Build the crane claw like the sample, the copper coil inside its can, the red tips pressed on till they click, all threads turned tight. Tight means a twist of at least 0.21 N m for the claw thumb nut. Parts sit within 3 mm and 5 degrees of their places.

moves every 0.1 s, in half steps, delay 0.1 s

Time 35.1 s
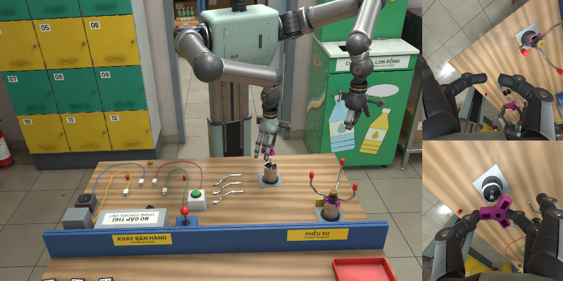C530 R551706581500600500448500414035t500472644i523577645m500525646r477578645e493604550 L622672557500600500438500422016t500518629i523398630m500484630r477398630e646570622

R499512501
hold
hold
hold
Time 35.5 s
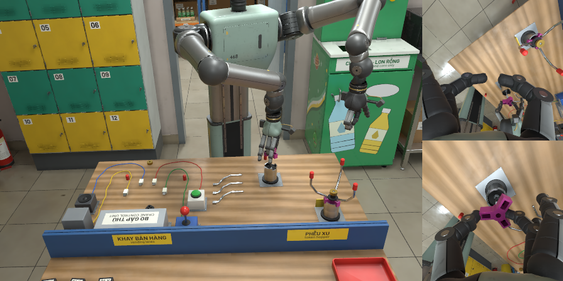C530 R551708581500600501449501414035t500472644i523577645m500525646r477578645e493606550 L621672557500600500438500422016t500518629i523398630m500484630r477398630e646570622

hold
hold
hold
R494498500
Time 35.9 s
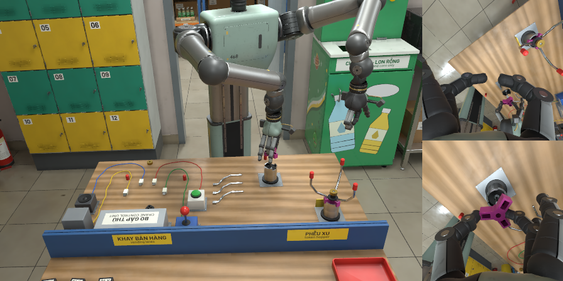C530 R552708581500600500449501414035t500472644i523577645m500525646r477578645e493606550 L622672557500600500438500422016t500518629i523398630m500484630r477398630e646570622

L496498501
R496500501
hold
hold
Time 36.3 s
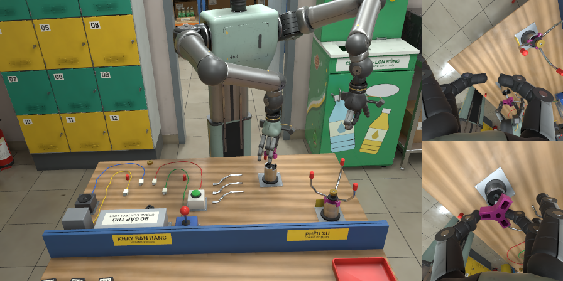C530 R551708581500600500449501414035t500472644i523577645m500525646r477578645e493606550 L621672557500600500438500422016t500518629i523398630m500484630r477398630e646570622

hold
R497500503
R497502503499498501500
R497506503
R497508503496500501500
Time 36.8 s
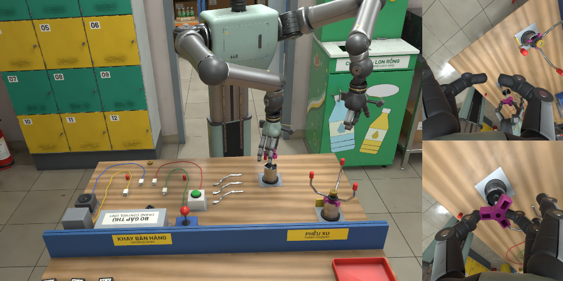C530 R551709581500600500449500414035t500472644i523577645m500525646r477578645e494606550 L621672557500600500438500422016t500518629i523398630m500484630r477398630e646570622

R496510504
R497510506499498501500
R498510504
R499510501
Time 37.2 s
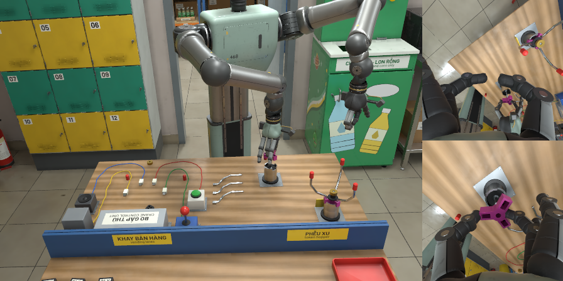C530 R551711582499600498450498413035t500472644i523577645m500525646r477578645e496607551 L621672557500600500438500422016t500518629i523398630m500484630r477398630e646570622

R497510500
R496510501
R497510503
R497510503
